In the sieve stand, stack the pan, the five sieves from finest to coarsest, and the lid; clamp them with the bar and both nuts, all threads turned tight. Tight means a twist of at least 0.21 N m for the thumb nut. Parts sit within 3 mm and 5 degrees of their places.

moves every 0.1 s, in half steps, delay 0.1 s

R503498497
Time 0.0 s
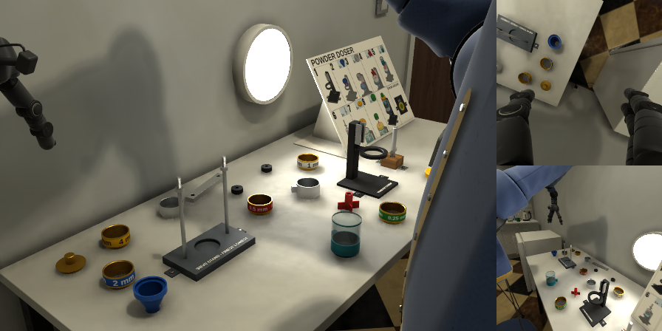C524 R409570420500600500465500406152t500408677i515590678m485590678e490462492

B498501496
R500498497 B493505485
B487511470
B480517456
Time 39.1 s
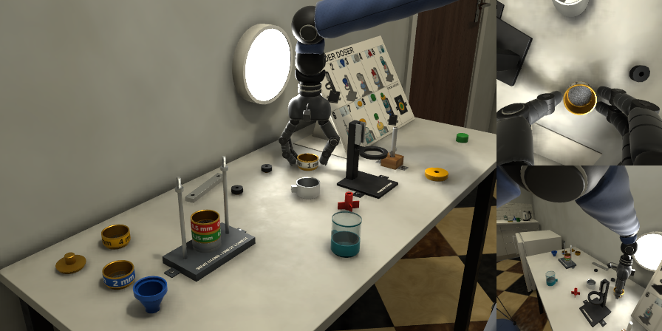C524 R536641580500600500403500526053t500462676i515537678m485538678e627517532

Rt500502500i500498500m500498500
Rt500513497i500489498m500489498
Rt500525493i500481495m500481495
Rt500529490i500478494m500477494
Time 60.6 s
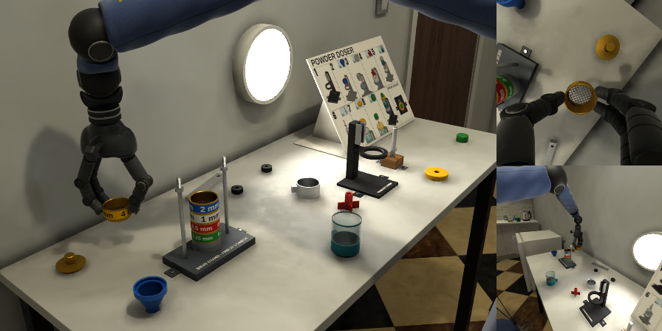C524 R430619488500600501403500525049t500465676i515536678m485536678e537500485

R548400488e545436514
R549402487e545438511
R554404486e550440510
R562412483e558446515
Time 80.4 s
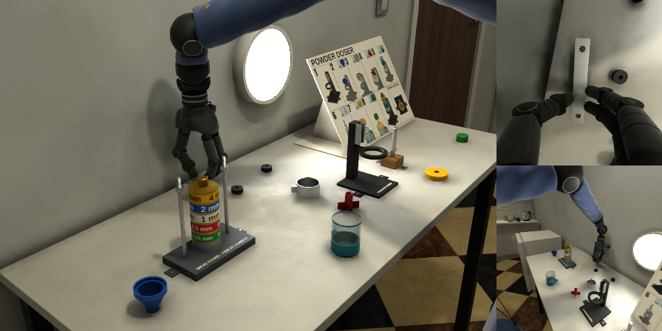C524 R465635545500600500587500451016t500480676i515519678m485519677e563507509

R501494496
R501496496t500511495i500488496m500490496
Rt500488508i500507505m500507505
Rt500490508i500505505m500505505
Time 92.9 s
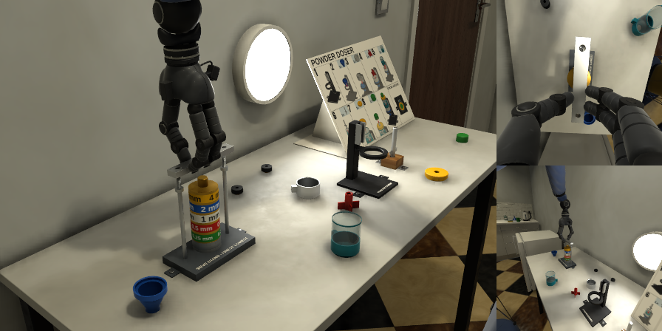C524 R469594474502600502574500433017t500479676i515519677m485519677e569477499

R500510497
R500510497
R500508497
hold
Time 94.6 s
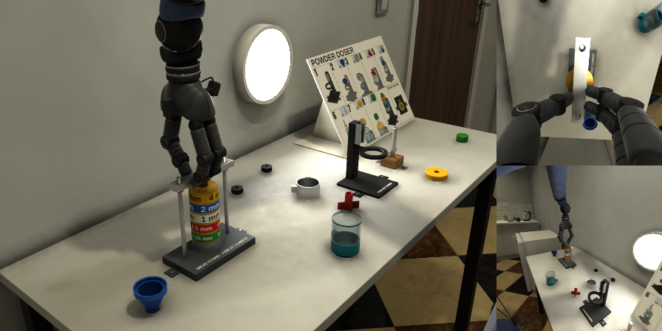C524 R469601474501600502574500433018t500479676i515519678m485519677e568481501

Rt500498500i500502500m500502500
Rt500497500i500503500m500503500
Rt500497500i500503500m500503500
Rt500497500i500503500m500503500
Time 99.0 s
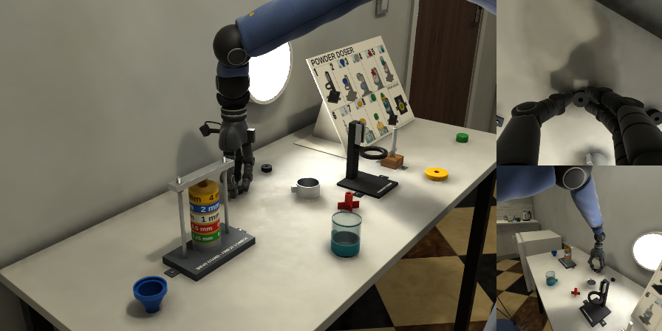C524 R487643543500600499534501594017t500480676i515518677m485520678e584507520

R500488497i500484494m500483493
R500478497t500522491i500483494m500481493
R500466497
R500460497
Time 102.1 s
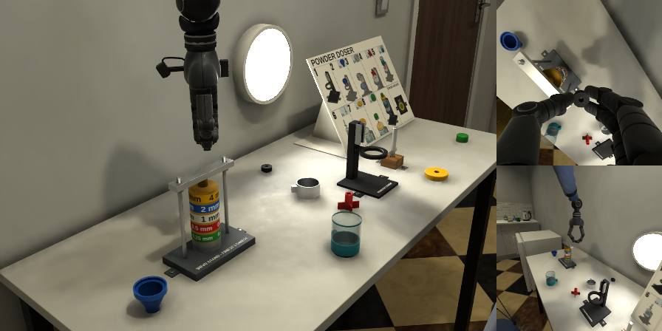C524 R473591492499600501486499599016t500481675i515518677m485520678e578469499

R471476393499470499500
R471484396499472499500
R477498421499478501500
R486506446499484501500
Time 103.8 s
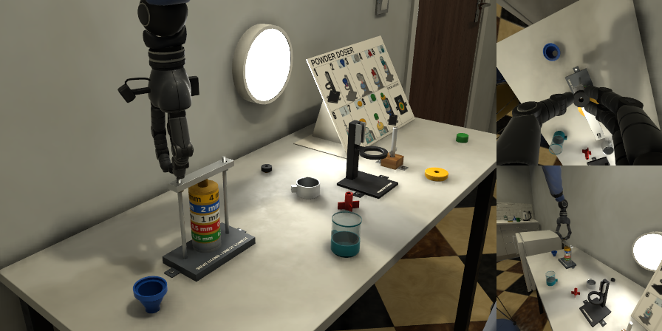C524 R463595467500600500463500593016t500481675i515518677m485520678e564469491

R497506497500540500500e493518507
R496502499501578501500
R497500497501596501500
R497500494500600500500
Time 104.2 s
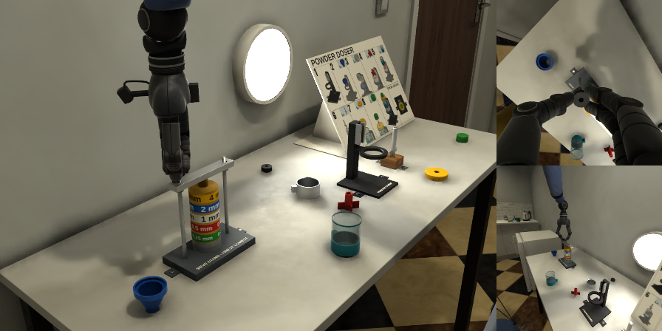C524 R463596467499600501510499599016t500481675i515518677m485520677e564474494

R499500496500602500500
R501500496500602500500
R503500497500598500500
R501500499500600500500e496532516
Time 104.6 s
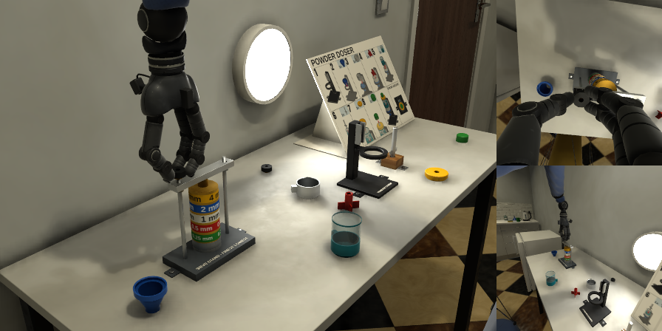C524 R463596467500600501575500566016t500480675i515518677m485520677e564482498

R501500501500600500500
R500500503500598500500t500517493i500486495m500484494
R499500501499598499500
R499502499499600499500
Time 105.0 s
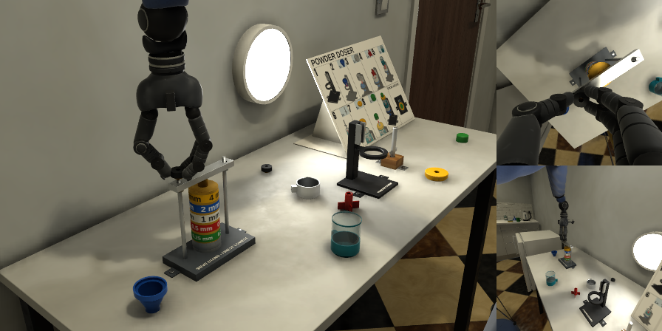C524 R463596468500600500600500497016t500480675i515518677m485520677e564489502

R497500497501600499500e492528509
R499500496501596499500
R501500496500590500500
R503500494500588500500e500500500
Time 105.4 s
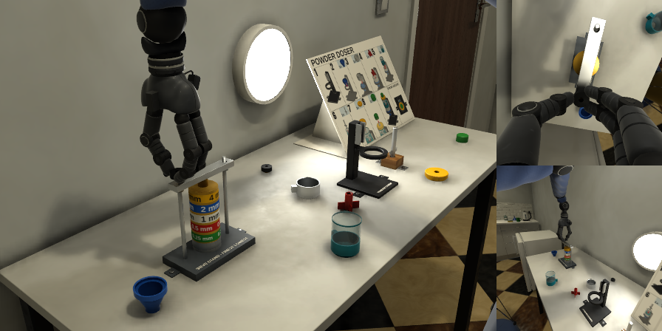C524 R463597468500600500574499432016t500480675i515518677m485519677e563494505

R503500494500588500500e500488494
R501498493501588499500
R503498494500586500500
R500498494500588500500i500489496m500486495e503502503
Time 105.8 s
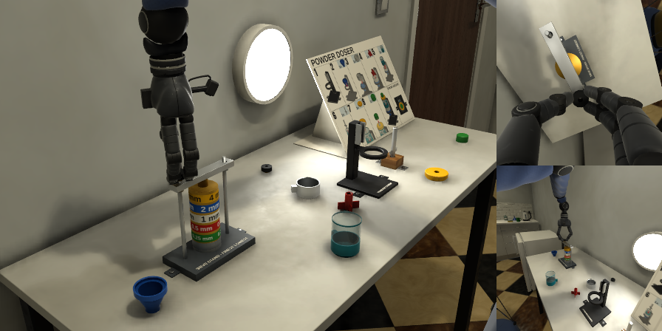C524 R463597468500600500517499401016t500479676i515517677m485518677e564495505

R501498496500590500500e500492497
R501498493500592500500
R501498493500594500500e501514507
R500498494500592500500e501490496
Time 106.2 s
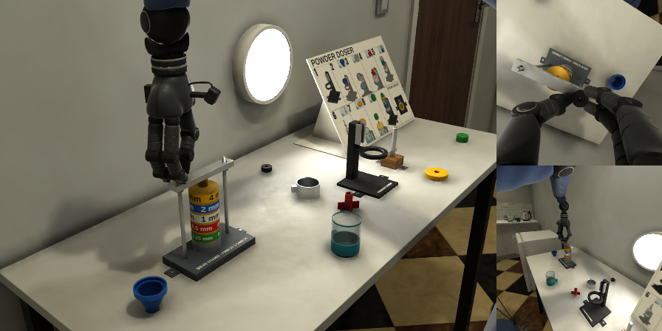C524 R464597468500600499450499413016t500479676i515517677m485519677e564495505

R500498492500588500500t500517493i500490496m500487495e500494497
R500498492500588500500
R500498494500588500500e497522509
R499498493500588500500e500494497
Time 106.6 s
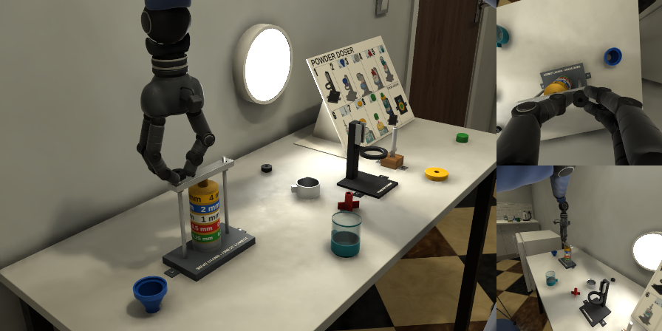C524 R464597468500600499407500462016t500479676i515517677m485519677e564495505

R499496493500592500500e499492496
R499494493500596500500
R499490493500594500500e497522509
R499486493500590500500e499494496
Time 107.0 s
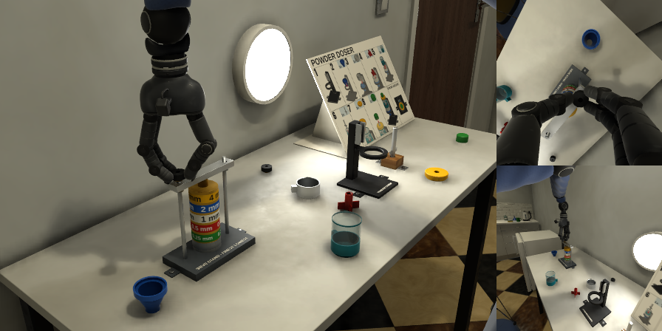C524 R464597467500600500405500531016t500479676i515517677m485519677e564495505

R499484493501574501500e501478490
R499484493501540501500e500486494
Re500496500
R499486496499502501500t500515494
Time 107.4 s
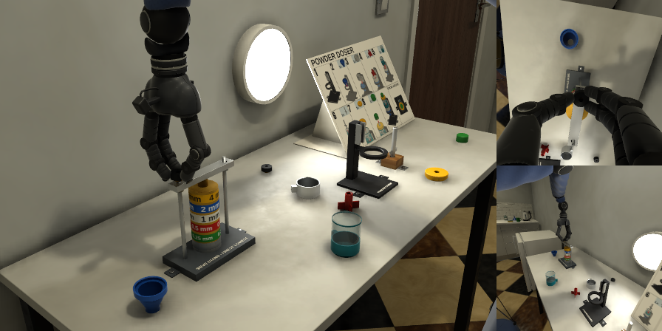C524 R464597467500600500421500561016t500480676i515518678m485520678e564492504

Ri500490496
Rt500514495m500487495
Rt500509497i500494498m500492497
Rt500502500i500499500m500499500
Rt500499500i500501500m500501500
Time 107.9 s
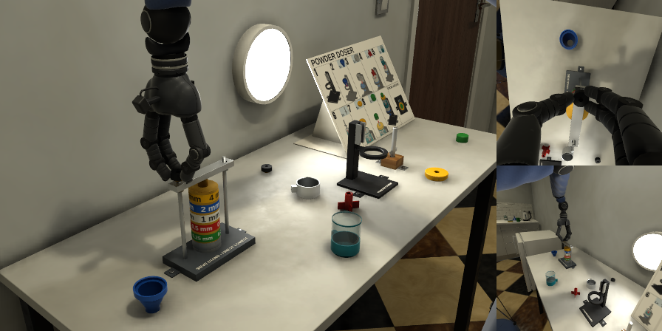C524 R464597467499600500421500562017t500479676i515518678m485520678e564493505

Rt500498499i500502499m500502499
Rt500497499i500502499m500501499
Rt500498500
Rt500499500
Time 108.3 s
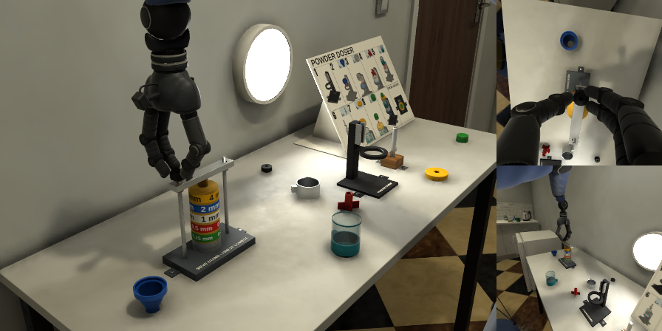C524 R463595467499600500421499562022t500477676i515520677m485523678e564492504

hold
R500498497501484499500t500497500i500505500m500503500
R501498499501446499500
R501498499500416500500e503480491
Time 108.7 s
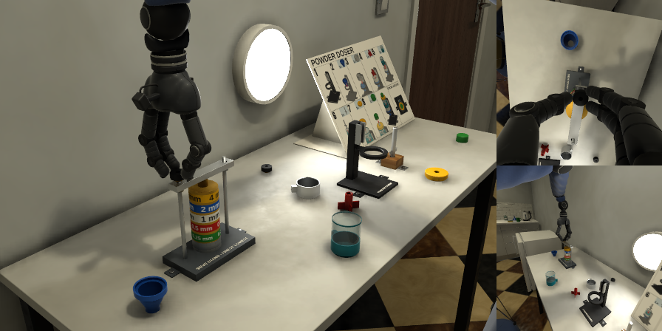C524 R463595467500600500415500553026t500475676i515523677m485524678e564491504

R500496500500406500500t500498500
R500498500500402500500i500501501
R499498499500402500500e500478489
R499498499500402500500
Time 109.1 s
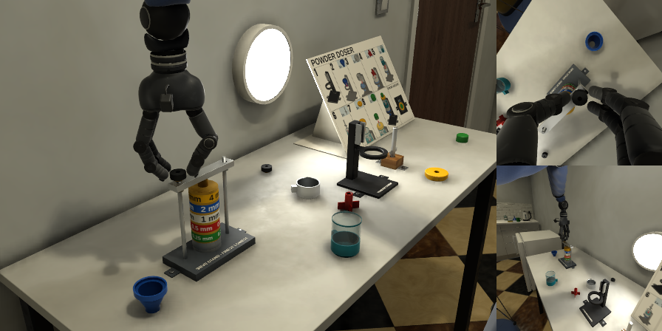C524 R464596468500600500401500485031t500473676i515526678m485526678e565485501

R499498499500402500500e498474484
R499498499500402500500
R499498499500402500500e497472480
R499498499500402500500
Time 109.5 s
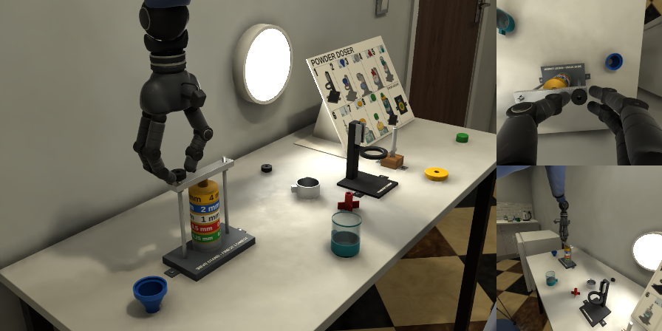C524 R463596468500600499436500423031t500473676i515526678m485526678e564479497

R497498497500402500500e496472479
R497498497500400500500
R497498497500400500500e494468475
R497498497500398500500
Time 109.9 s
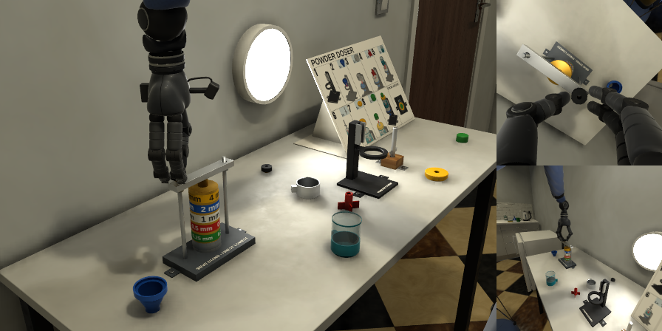C524 R463596468501600499505499400031t500473676i515526678m485526678e563472492

R497498497500398500500
R499498496500398500500e494470472
R500498497500398500500
R501498496500400500500e494468466
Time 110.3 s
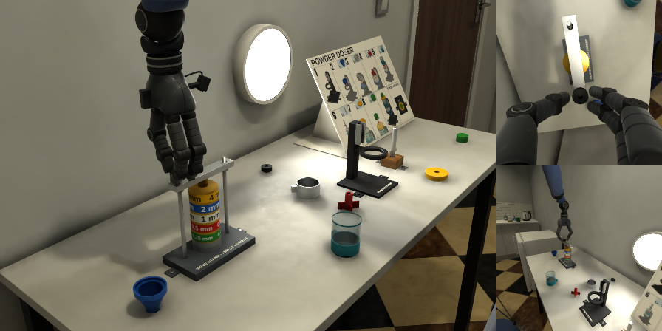C524 R462596468501600500573499432031t500473676i515526678m485526678e562464485

R500500494499398501500
R500498494499398501500e493468465
R501498496500398500500
R500498494501394501500
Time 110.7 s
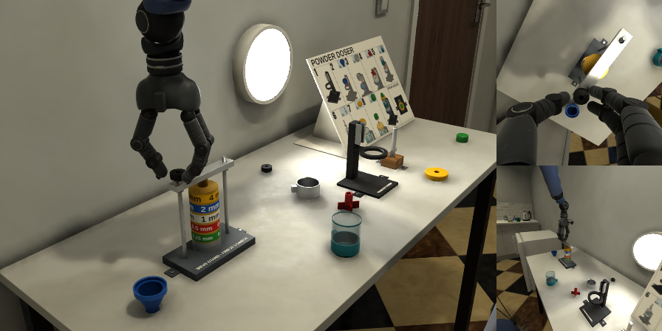C524 R463596468501600500600499501031t500473676i515526678m485526678e561456476

R501498496501392501500
R503498497500394500500e491472458
R501498496500394500500
R501498496500394500500
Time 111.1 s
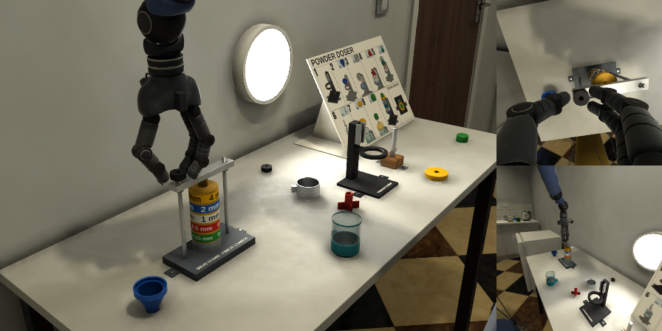C524 R463597467501600501569499573031t500473676i515526678m485526678e559450467

R501498499500392500500e486476455
R501498499500392500500i500499500m500499500
R501498496500398500500t500504501i500494500m500495500
R503498497500402500500
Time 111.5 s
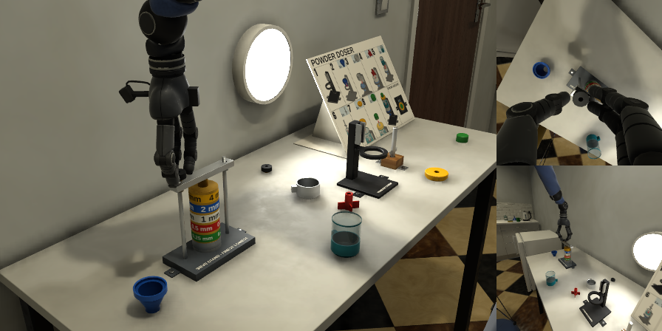C524 R463597467500600501496499600031t500473676i515525678m485526678e557444456

R501498499499416501500t500504500i500494500m500495500
R501498499500452500500t500505500i500496500m500501500e494502494
R500498497t500505498i500497499m500497499
Rt500512495i500491496m500491497
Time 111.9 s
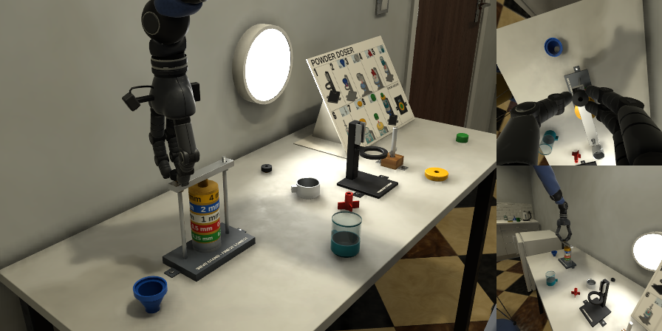C524 R464597467499600501449499586022t500477677i515520679m485522678e557442453

Rt500515493i500487494m500486495
R500498497500500500500i500488495
R500496497500502500500t500517493i500487495m500485495
R500496497500532500500t500518493i500486495m500485495
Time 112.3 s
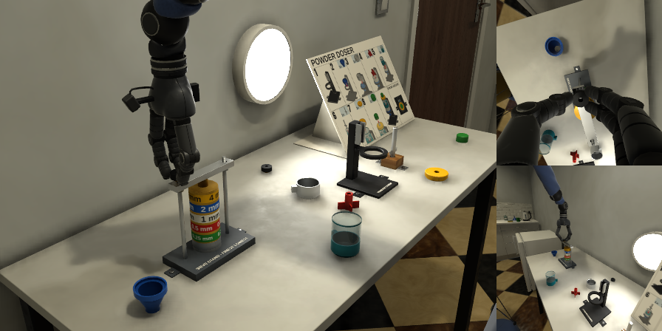C524 R464597467500600501449499586018t500479676i515518677m485521677e557442453

R499496496500576500500
R497496497500602500500t500519492i500485494m500484494
R497496497500608500500t500521491i500483493m500482493e506530551
R499496496500608500500t500524489i500481492m500479492
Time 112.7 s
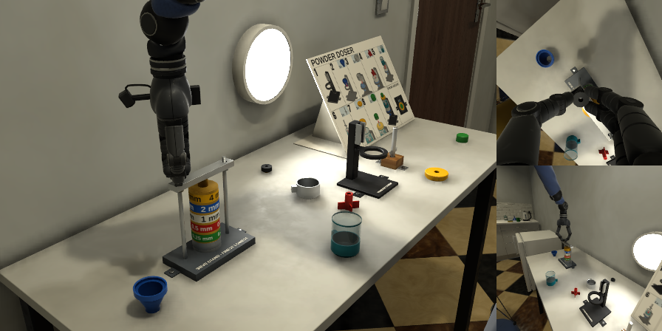C524 R463597467500600501505499600017t500479676i515518677m485520677e559447463

R499496496500608500500t500523490i500482493m500480493
R497496497500608500500t500522490m500481493e503536548
R497496497500608500500m500482493
R499496496500608500500t500520491i500483493
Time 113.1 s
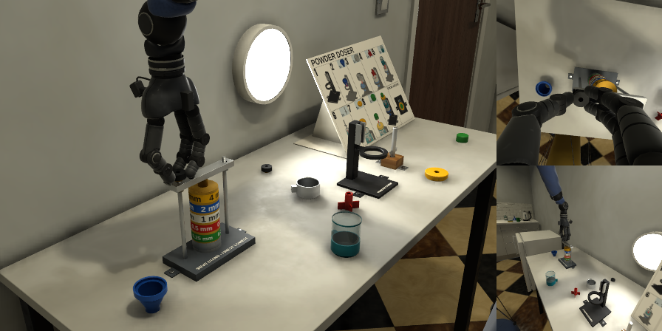C524 R463597468500600500576499565016t500480676i515518677m485520677e561454473

R499496496500604500500i500484494m500483494e503538542
R499496496500604500500t500519492
R499496496500604500500m500484494
R500496497500604500500e500540537
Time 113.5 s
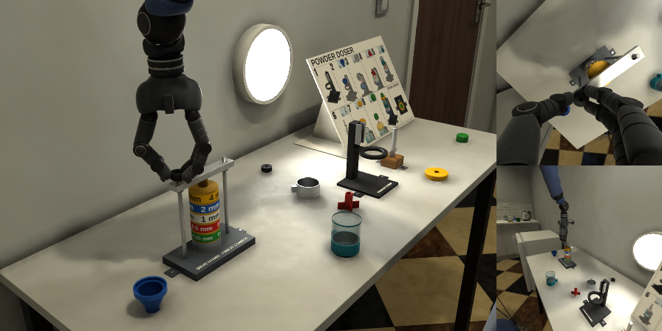C524 R463597468501600500600499492017t500480676i515518677m485519677e562462482

R499496496500602500500
R499496496501602499500t500518492i500485494m500485494
R499498496500604500500e499540533
R499496496500602500500
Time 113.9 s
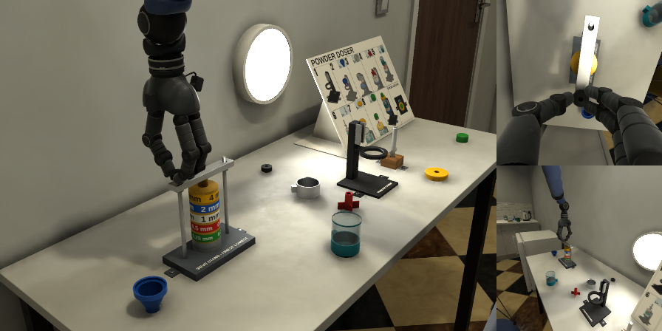C524 R463597468501600500566499425017t500480676i515518677m485519677e563469490

R500496494500602500500
R499498496500600500500e502540527
R499496496500600500500
R500496494500600500500
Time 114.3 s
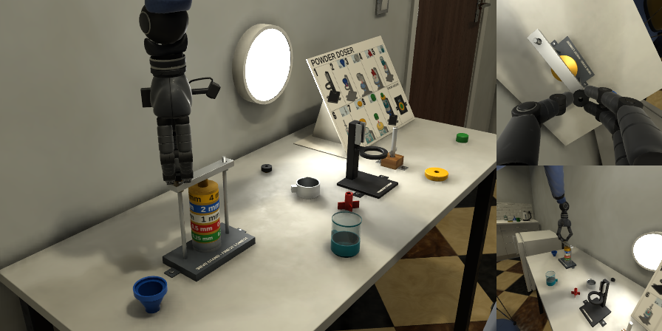C524 R463597469500600499496499400017t500479676i515518677m485519677e564477496

R499496496500600500500t500520491m500485494e499536521
R499496496500600500500
R500496494501598499500
R500496494500598500500e496532516
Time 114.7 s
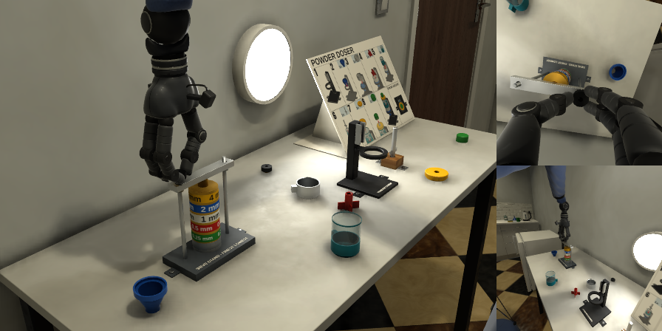C524 R464597468500600499429499429017t500479676i515518677m485519677e565484501

R499496496500600500500
R500496494501600501500
R499496496500600500500e494530511
R499498496500598500500t500515494i500488496m500488496
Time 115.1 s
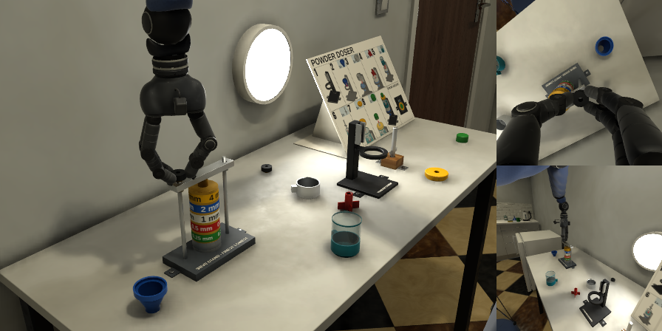C524 R464597468499600500400499496017t500479676i515518677m485519677e565490504

R499496496500598500500t500505498i500496499m500496499
R499496496500598500500t500499500i500501500m500501500e493526507
R499498496501568499500t500498500i500502500m500502500
R500498494501530499500t500498500i500504500m500503500
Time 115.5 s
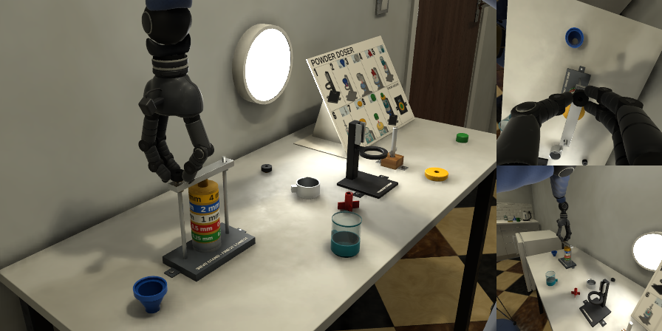C524 R464597468499600500422500562020t500477676i515519678m485520678e564495505

Rt500497500i500504500m500503500
Rm500503500
Rt500499500
Rt500499500i500502500
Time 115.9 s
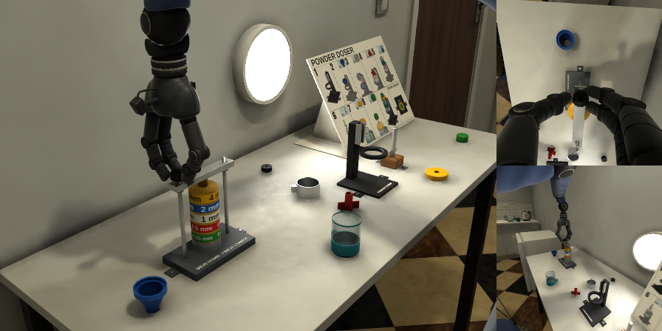C524 R464597467500600500426500567027t500474676i515523678m485524678e564495505

R500496497500488500500i500503500m500501500
R501496499500452500500t500499500m500501500
R501494499500418500500t500499500e504478493
R500496500500404500500m500501500
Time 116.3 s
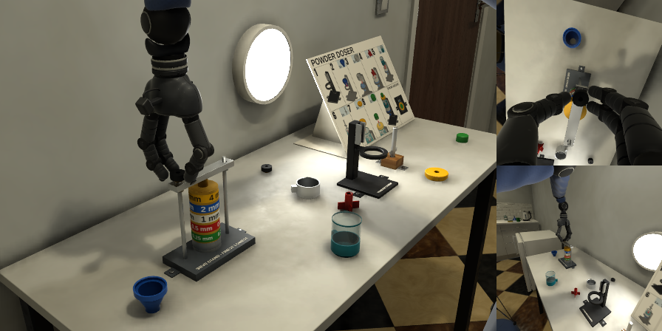C524 R464597468500600500408500540029t500473676i515525678m485525678e564493504

R499496499500402500500
R500498500500404500500e501478490
R499498499500402500500
R499496499500402500500e500474486
